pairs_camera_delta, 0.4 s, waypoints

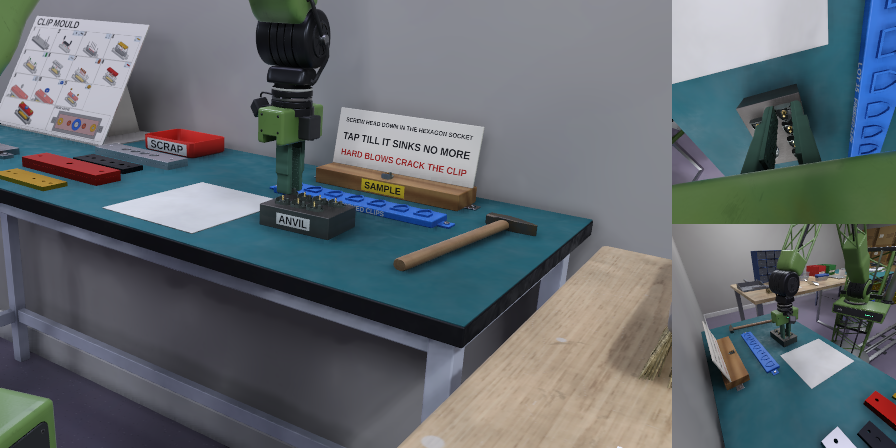R -74 -49 1143, -5 95 30, 53 -23 82, 19. Camera 338, 5 -95 -30

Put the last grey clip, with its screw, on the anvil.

position x=+1 y=+5 z=+1 rotation rx=+0.1 ry=-0.6 rz=-0.1 grip=+8
